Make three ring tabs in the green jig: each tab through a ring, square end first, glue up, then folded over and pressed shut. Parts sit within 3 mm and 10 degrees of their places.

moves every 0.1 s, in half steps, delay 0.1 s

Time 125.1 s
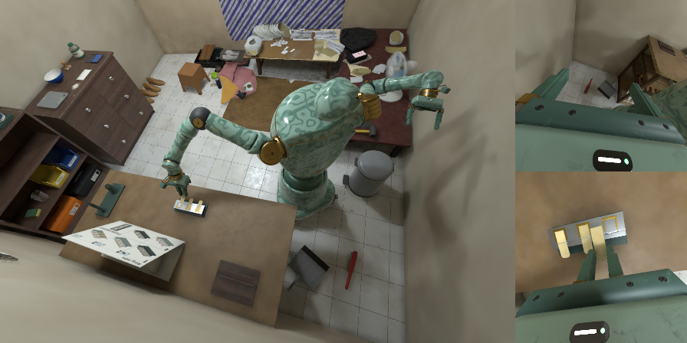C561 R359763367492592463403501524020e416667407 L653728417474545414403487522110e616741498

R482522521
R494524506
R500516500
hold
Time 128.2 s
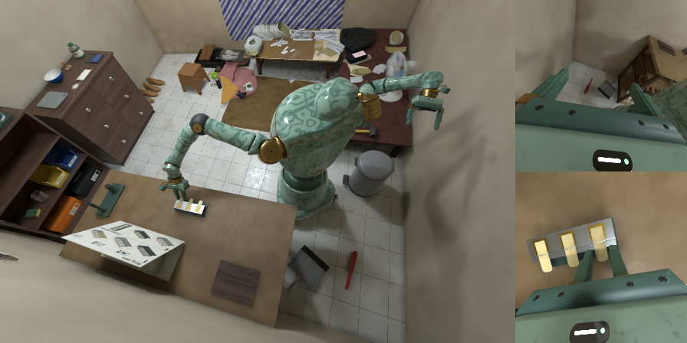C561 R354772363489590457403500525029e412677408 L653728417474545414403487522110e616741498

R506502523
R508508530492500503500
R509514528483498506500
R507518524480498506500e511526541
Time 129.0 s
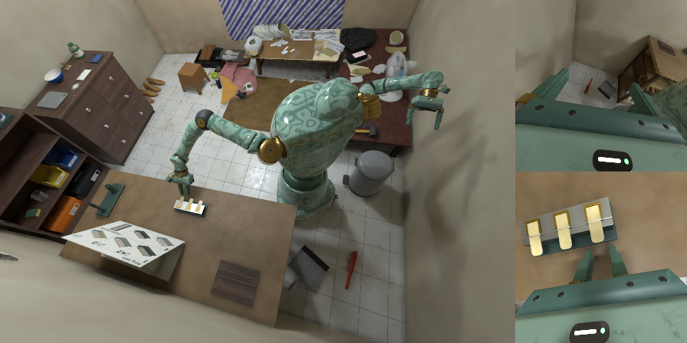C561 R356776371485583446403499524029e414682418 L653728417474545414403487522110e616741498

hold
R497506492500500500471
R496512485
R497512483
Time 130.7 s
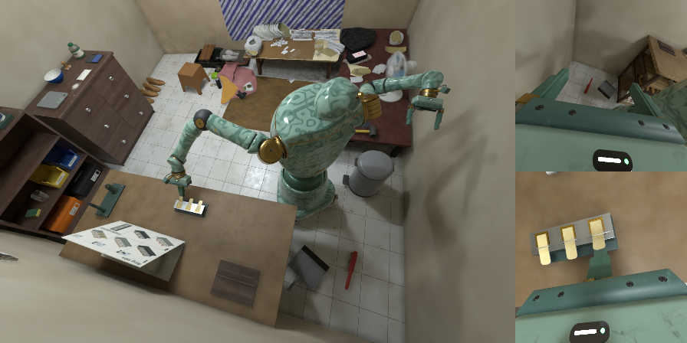C561 R354770365485582445403499525000e414678414 L653728417474545414403487522110e616741498

R491484463
R489490456
R488494452
R490500462
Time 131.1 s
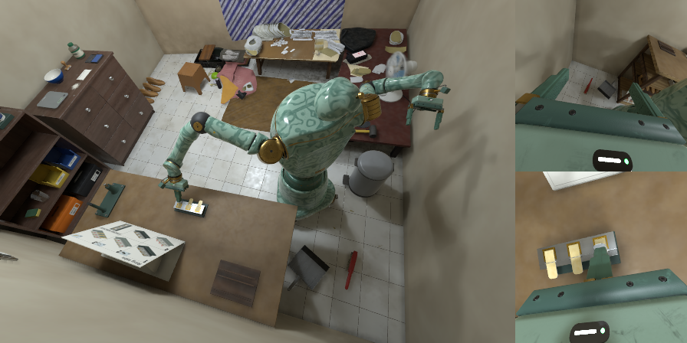C561 R352768357485582445403499525000e413677410 L653728417474545414403487522110e616741498

R493504476499500501500
R496506487
R498506493
R500506497
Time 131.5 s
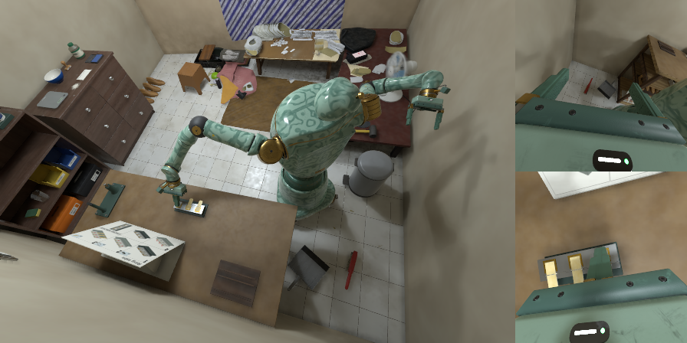C561 R351769353485582445403499525000e410679406 L653728417474545414403487522110e616741498

R500506497
R499504499
R499504499
hold
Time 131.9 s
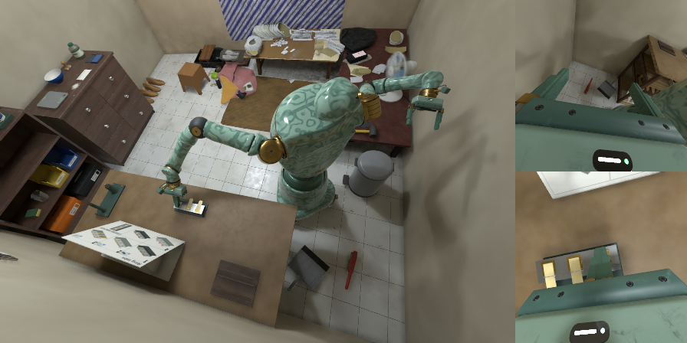C561 R351770352485582445403499525000e410679406 L653728417474545414403487522110e616741498

hold
hold
R500502500
hold
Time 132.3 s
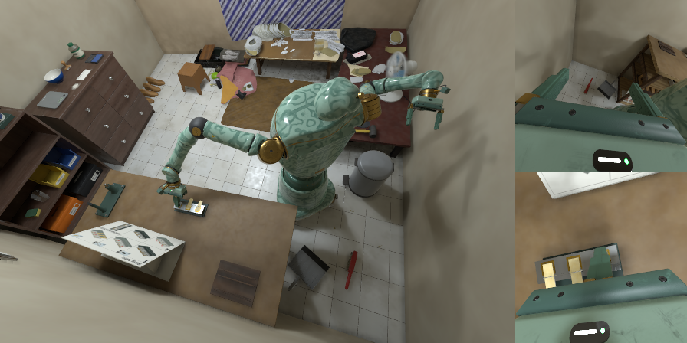C561 R351770352485582445403499525000e410680406 L653728417474545414403487522110e616741498

R500504500
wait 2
R500492497
R501480499
R513474510
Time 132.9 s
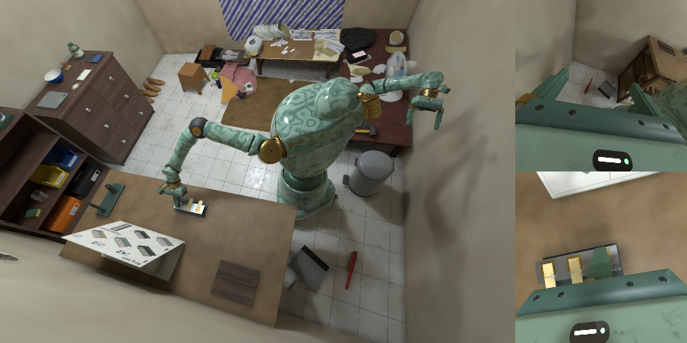C561 R351769352485582445403499525000e411678405 L653728417474545414403487522110e616741498

R529478525
R546490542e527470538
R560500553e530464529
R566512558e524458507
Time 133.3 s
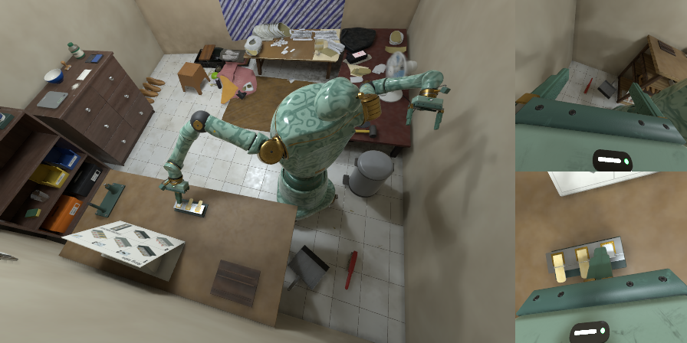C561 R357766357484582445403498525000e414674410 L653728417474545414403487522110e616741498

R563524556e514464488
R540540533e497496489
R516552507e484528496
R501544487
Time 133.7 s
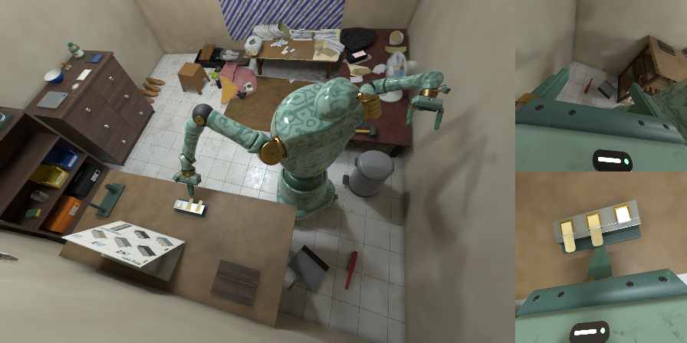C561 R369772367485582445403498525000e416670411 L653728417474545414403487522110e616741498

R495528479
R496512485
R498504493
hold
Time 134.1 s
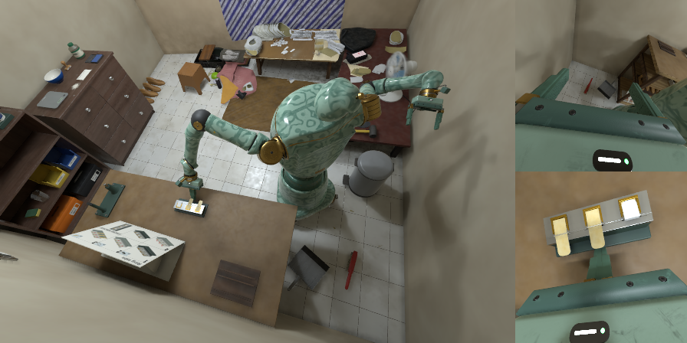C561 R368778364485582445403499524000e414673410 L653728417474545414403487522110e616741498

hold
R500488500
R499476499
R499472499
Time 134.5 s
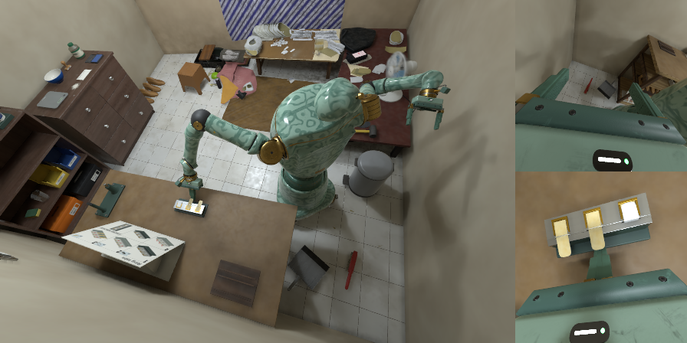C561 R368776364485582445403499525000e415673409 L653728417474545414403487522110e616741498

R500474497
R498478490
R495480482
R492482470
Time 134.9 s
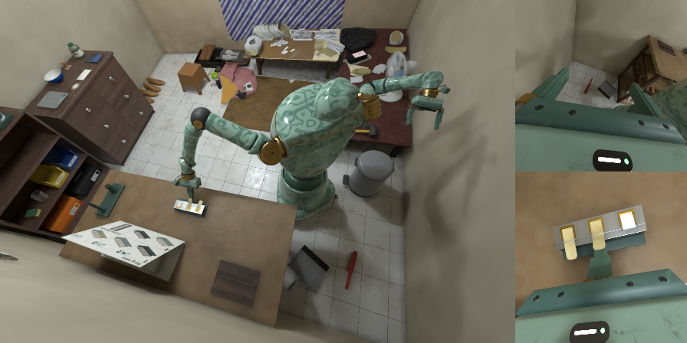C561 R368770362485582445403499525000e416667407 L653728417474545414403487522110e616741498

R491484463
R488490455
R488496452
R491502461
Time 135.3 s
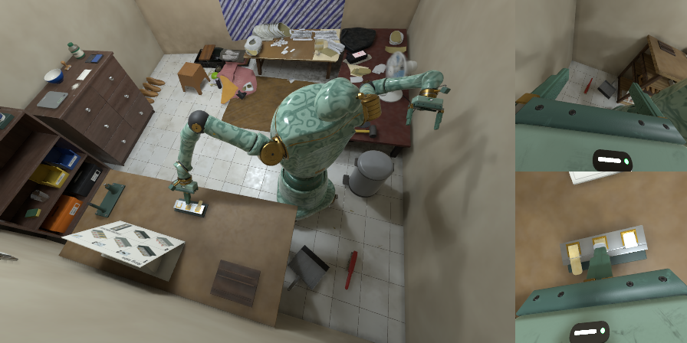C561 R366768354485582445403499524000e415666402 L653728417474545414403487522110e616741498

R493504476
R497506489
R499506496
R500506497
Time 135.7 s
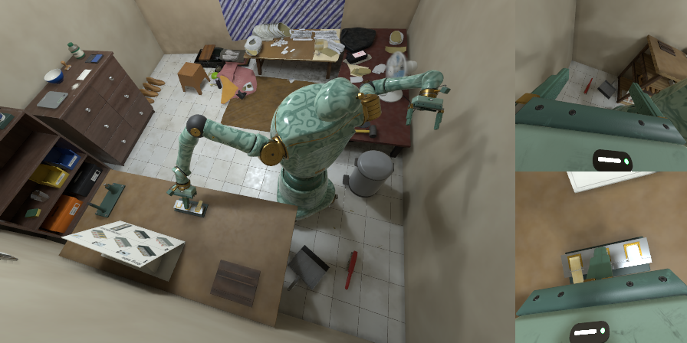C561 R365770349485582445403499525000e413668398 L653728417474545414403487522110e616741498

R500506497
R499504499
R499504499
hold
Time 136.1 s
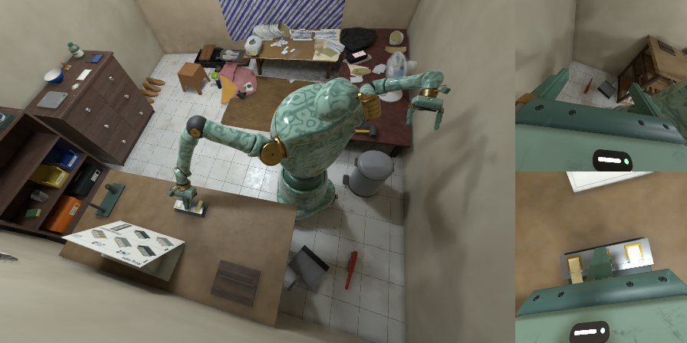C561 R365771348485582445403499525000e413669398 L653728417474545414403487522110e616741498

hold
hold
R499504499
hold
hold
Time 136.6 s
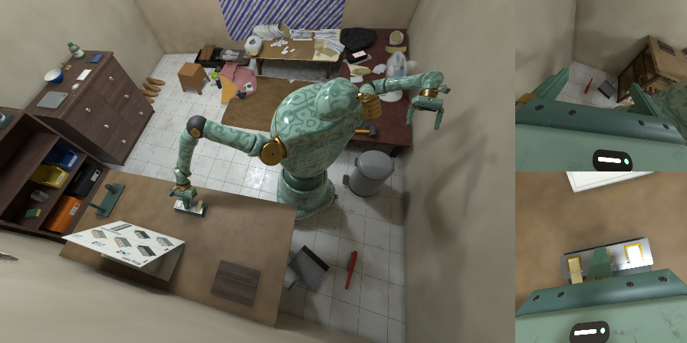C561 R365771348485582445403499525000e413669398 L653728417474545414403487522110e616741498

hold
R500494497
R501482499
R513476510
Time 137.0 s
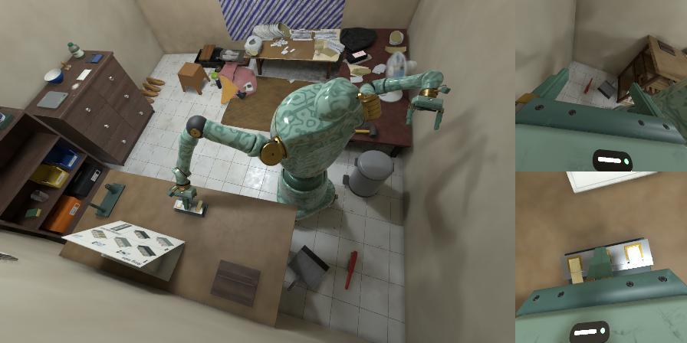C561 R365770348485582445403499525000e413668398 L653728417474545414403487522110e616741498

R529478525
R549488545
R563500558499498499500e527474541
R569514561e520476514
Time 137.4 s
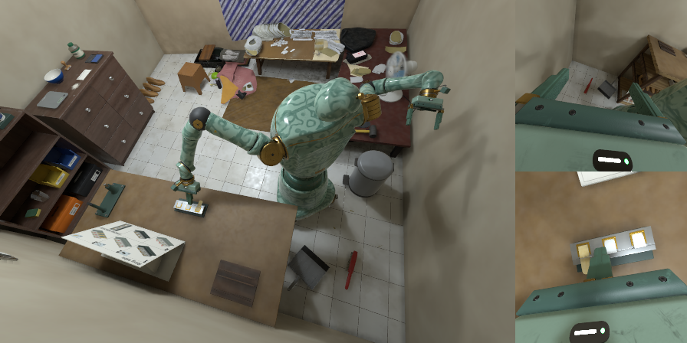C561 R374766357485582445403499524000e419662406 L653728417474545414403487522110e616741498

R563528553499500499500e508486497
R537542528e490514502
R511550503e479536507
R497542486
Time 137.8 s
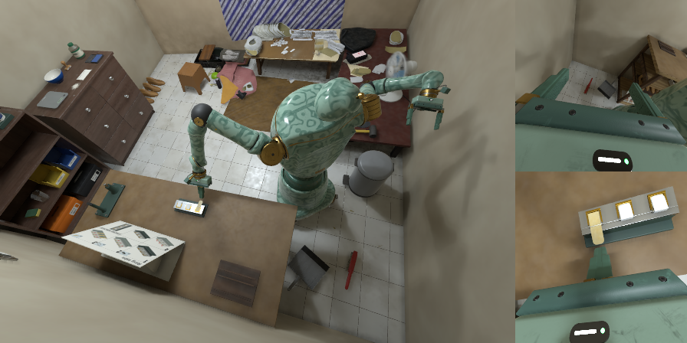C561 R383774363485581444403499524000e418664407 L653728417474545414403487522110e616741498

R495526479
R497510486
hold
hold
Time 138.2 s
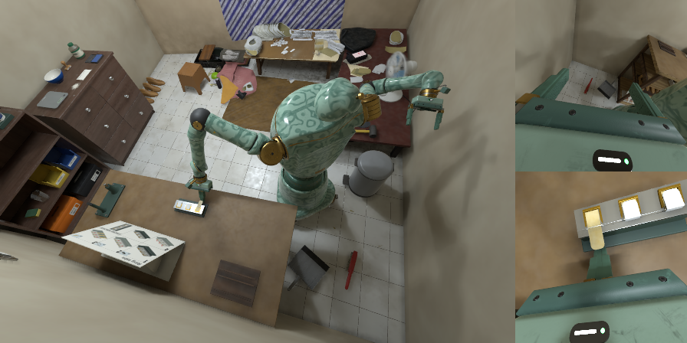C561 R382778361486582444403500524000e416668407 L653728417474545414403487522110e616741498

R499488499501500501500
R500476497503500500500
R501472499
R500474497
